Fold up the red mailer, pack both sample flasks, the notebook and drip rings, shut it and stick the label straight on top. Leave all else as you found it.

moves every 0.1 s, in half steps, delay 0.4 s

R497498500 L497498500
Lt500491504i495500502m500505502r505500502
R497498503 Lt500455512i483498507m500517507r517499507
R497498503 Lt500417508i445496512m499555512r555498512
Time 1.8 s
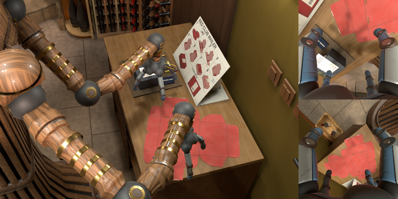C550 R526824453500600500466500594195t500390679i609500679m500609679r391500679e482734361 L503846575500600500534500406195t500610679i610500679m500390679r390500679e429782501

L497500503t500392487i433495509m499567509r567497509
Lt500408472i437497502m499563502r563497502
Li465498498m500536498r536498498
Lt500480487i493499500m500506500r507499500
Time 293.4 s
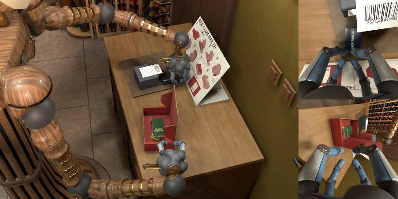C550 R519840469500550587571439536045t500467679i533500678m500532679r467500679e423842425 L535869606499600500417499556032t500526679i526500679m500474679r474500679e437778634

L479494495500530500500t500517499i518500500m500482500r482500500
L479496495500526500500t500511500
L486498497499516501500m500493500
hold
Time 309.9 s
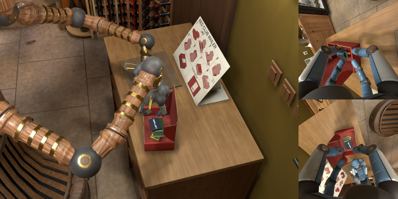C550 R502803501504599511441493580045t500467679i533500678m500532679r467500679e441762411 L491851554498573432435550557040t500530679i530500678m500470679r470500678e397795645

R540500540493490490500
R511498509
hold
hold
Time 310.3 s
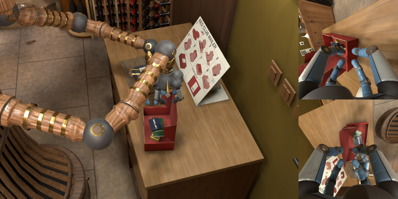C550 R519802517510599503430505571045t500467679i533500678m500532679r467500679e451750432 L498859554502571429427549547040t500530679i530500678m500470679r470500678e398799640

hold
hold
hold
R497500497
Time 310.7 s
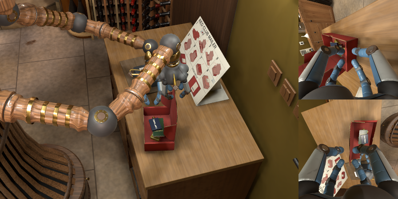C550 R525803522513599500427510567045t500467679i533500678m500532679r467500679e452748439 L498859554503571429427550547040t500530679i530500678m500470679r470500678e398799641

hold
hold
L497498497
hold
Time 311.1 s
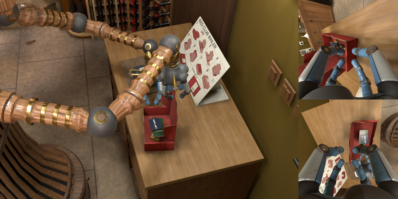C550 R525803522514599500427510568045t500467679i533500678m500532679r467500679e452748439 L498860554503571429427550547040t500530679i530500678m500470679r470500678e398799641

R496508498 L497506497
R496524498 L494518497500498500500
R494536497 L496526498
R494538497 L497528503
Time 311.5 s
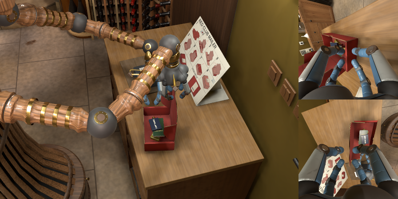C550 R525803521514599500427510568045t500467679i533500678m500532679r467500679e452749439 L498859554503571429427550547040t500530679i530500678m500470679r470500678e398799641

R494540497 L496522504e507502493
R496540496 Lm496503500
R497532497 L497516497i497504500
Re500502503 Li496505500m494507499
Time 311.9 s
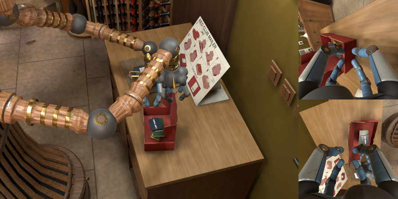C550 R525808521514599500427510568045t500467679i533500678m500532679r467500679e451752439 L497863554503571429427550546041t500530679i530500678m502469679r470500678e397801640

Li495506500m493508499
R500496497 Li494507499m492508498
Rt500505500i496500500m500496500r505500500 Li494508499m491509498
Li493508498m490510497
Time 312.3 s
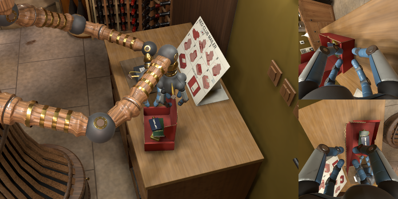C550 R524816521514599500427510568045t500467679i533500678m500532679r467500679e451757438 L497864555504569428427551545045t500530679i533496679m505466680r470500678e397801640

Rt500505500i496500500m500496500r505500500 Li493509498m490510497
Rt500505500i496500500m500495500r505500500 Li492509498m489511497
Rt500505500i496500500m500495500r505500500 Lm488511496
Rt500505500i496500500m500495500r505500500 Li492509498m487511496
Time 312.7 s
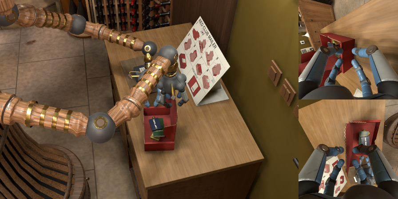C550 R524817521514599500427510568044t500468679i532500679m500532679r468500679e451756438 L497864555504569428427551545044t500530679i533496680m505466680r470500678e397801640

R499500499t500505500i495500500m500495500r506500500 Li492509497m487511496
Rt500505500i495500500m500495500r506500500 Li491512496m502499500
Rt500505500i495500500m500495500r506500500 Li490513496m507494502
Rt500506500i495500500m500495500r506500500 Li489514496m507493502
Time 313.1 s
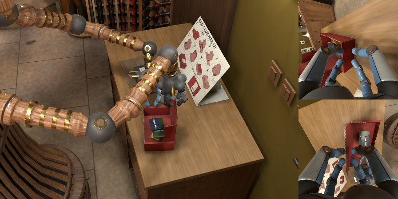C550 R524817521514599500427510568031t500475679i527500679m500526679r474500679e451756438 L498864555504569428427551545043t500530679i531498680m504468680r470500678e397801640

Rt500506500i495500500m500495500r506500500 L497514494
Rt500506500i495500500m500495500r506500500 Li489515497
Rt500506500i495500500m500494500r507500500 Li488515496m501498501
Rt500501499i495500500m500499499r507500499 Li488516496
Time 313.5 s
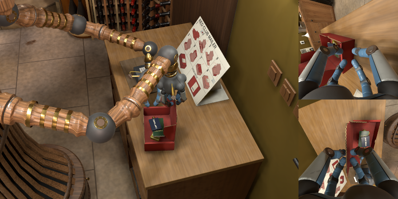C550 R524817521514599500427510568019t500481679i522500679m500521679r481500679e451756438 L497864555503569428426550545036t500530679i533496679m496475678r470500678e397801639

Rt500503498i498500499m500497498r504500498 Li487516495
Rt500511494i487500492m500486492r514500491 Li487517495
Rt500519489i477499484m500475484r525500482 Li486517495
Rt500523485i470499478m499468478r532500476 Li486517495
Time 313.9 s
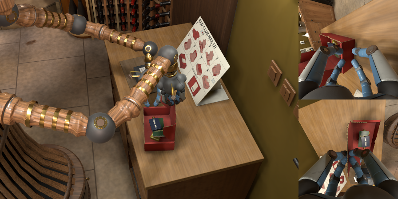C550 R524817521514599500427510568009t500487680i517500679m500516680r487500680e451756438 L497864555503569428426550545040t500530679i532497679m500471678r470500678e397801639

Ri472498480m498470479 Li485518495
Rm497471480 Li485518494
hold
hold
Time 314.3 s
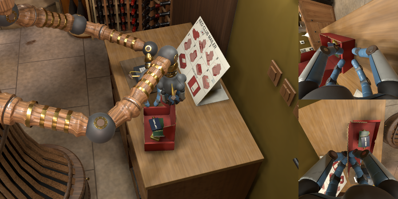C550 R524817521514599500427510568004t500490679i513501678m501513678r489500679e451756438 L498864555503569428426550545039t500530679i532498679m500471679r470500678e397801639

Li485518493
Lm501498501
R499494496 Li484519493
Ri473497481m496472480
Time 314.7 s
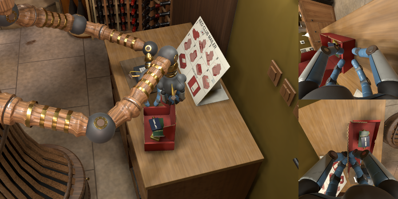C550 R524817521514599500427510568002t500490678i513501677m501512678r490500679e451756438 L498864555503569428426550545040t500530679i531498680m500471679r470500678e397801639

R500494497
R500494497 Li484519492
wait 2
R494498497502500485500i473495482m495472481r531499477 Li484519492
R489500497503500468500
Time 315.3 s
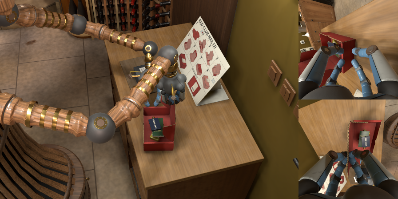C550 R524817521514599500427510568002t500490678i513502677m501512678r490500679e451756438 L498864555503569428426550545040t500530679i531499679m500470679r470500678e397801639

R485500495503500462500 Lm500498500
R486500497501498463500
R489502497501498463500 Li484519492
R490502498503500462500 Li484520492
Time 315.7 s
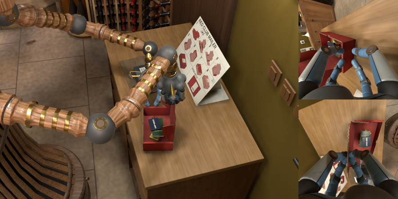C550 R524817521518598500428513568002t500490678i513502677m501512678r490500679e450757436 L498864555503569427426550545040t500530679i531499679m500470679r470500678e397801639

R487504498503500462500i473493481m494472480r532500476e484518465
R485504498503500462500
R485506498503500462500
R486508497503500462500
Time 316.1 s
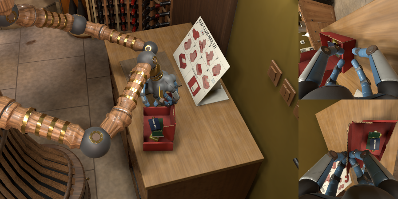C550 R522817521544590501433532567003t500490679i513502678m502512678r489500679e447761425 L497864555503569428426550545041t500530679i530499679m500470679r470500678e397801639

R486510497503500462500i473492481m492472481r532501476
R485510498503500459500 Lm500499501
R485512498503498459500 Lm500500501
R485514498501500460500 Li483520492
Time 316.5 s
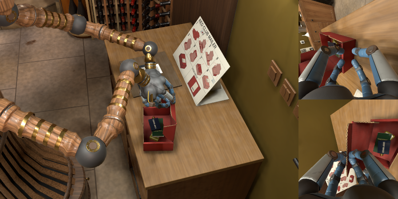C550 R519818521567574502445548568003t500490679i513502678m502512678r489500679e443766419 L498863555503569428426550545041t500530679i530499679m500470679r470500678e398801639

R486518497501500460500
R487520498503500459500
R487522498503500459500t501522485i474491482m491473482
R486524500501500460500
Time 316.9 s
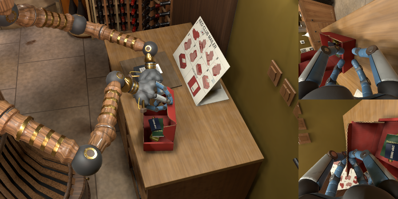C550 R517820520585553504459560569003t500490679i513502678m502512678r489500679e439774416 L498863555503569428426550545041t500530679i530500679m500470679r470500678e398801639

R489530500503500462500
R494538500503500462500e489536527 Li483520491
R499544499501500463500
R503542500501500466500t501523485i475492483m491475483
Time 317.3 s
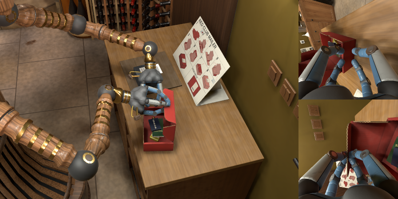C550 R514823520596527504478568570002t500490679i512501677m501512678r490500679e435783416 L498863555503569428426550545040t500530679i530500679m500470679r470500678e398801639

R503530500501500480500
R497516500500500497500 Li483521491
R482504498499500517500
R465498497499500531500
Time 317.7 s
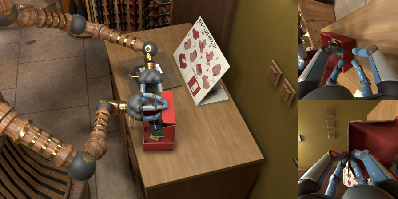C550 R513829520600499504498571571002t500490679i512500677m501511678r490499679e432791421 L498863554503569428426550545040t500530679i530500679m500470679r470500678e398801639

R459498497499500537500t501523485m490475482r532502476
R461498496497500538500
R465500497497500538500
R470502498497500538500
